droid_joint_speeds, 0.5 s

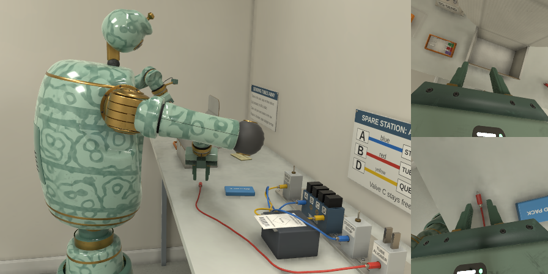R joints 86 23 -99 119 -140 75 13, 385 25 46, 15 37 -92, 92 -39 0, 33. L joints -11 71 37 129 -140 104 -10, 418 436 194, 52 -3 -85, -6 -100 -1, 50. Torso joints 312. Base. Camera -117 -1191 506, 38 90 -23, 92 -38 3

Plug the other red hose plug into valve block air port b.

[-0.02, -0.03, -0.02, -0.04, -0.01, -0.01, -0.02, 0.70, 0.00, 0.00, 0.00, 0.00, 0.00, 0.00, 0.00, 0.55, 0.000, 0.000, 0.000, 0.000]
